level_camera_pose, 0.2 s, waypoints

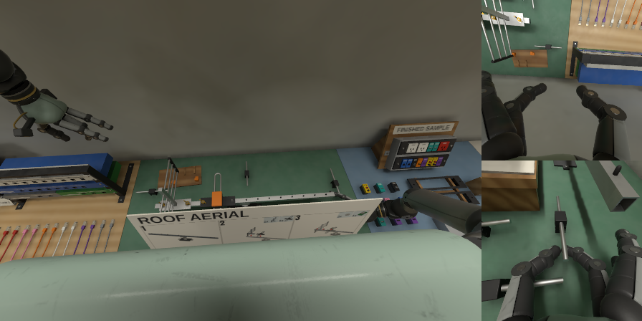R 431 814 220, -79 60 10, 0 -15 99, 0, tips 0 -11 143, 23 87 140, 0 7 145, -23 89 139. L -509 433 350, 0 100 0, -100 0 -5, 48, tips 0 33 145, 23 -103 129, 0 -32 146, -23 -102 129. Base. Camera 846, 0 85 52, 100 0 0
R608703305421560510500485599000t500500500i500500500m500500500r500500500 L373608338500600500400500495048t500500500i500500500m500500500r500500500 B500500500

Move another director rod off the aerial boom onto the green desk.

R608703305421560510500485599037t500483501i500515489m500520501r500513490 L373608337500600500400500494048t500501499m500499500
